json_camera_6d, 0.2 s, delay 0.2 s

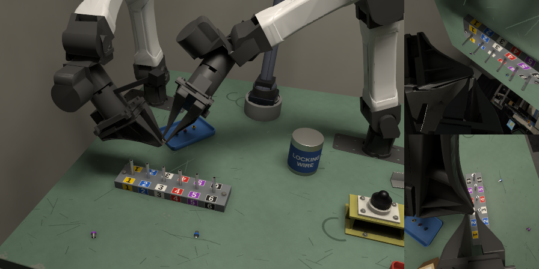R -88 10 778, 52 79 32, -24 49 -84, 16. L -69 3 772, -54 80 -26, 82 57 3, 9. Camera 577, 0 -81 -59
{"right": {"position": [-0.088, 0.010, 0.778], "rotation": [0.819, -0.359, -0.447, -0.241, 0.492, -0.837], "gripper": 0.016}, "left": {"position": [-0.069, 0.003, 0.772], "rotation": [-0.170, 0.197, 0.966, 0.821, 0.570, 0.029], "gripper": 0.009}}

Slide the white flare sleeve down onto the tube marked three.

{"right": {"position": [-0.091, 0.012, 0.780], "rotation": [0.818, -0.364, -0.446, -0.240, 0.489, -0.839], "gripper": 0.017}, "left": {"position": [-0.069, 0.003, 0.772], "rotation": [-0.167, 0.199, 0.966, 0.822, 0.569, 0.025], "gripper": 0.005}}
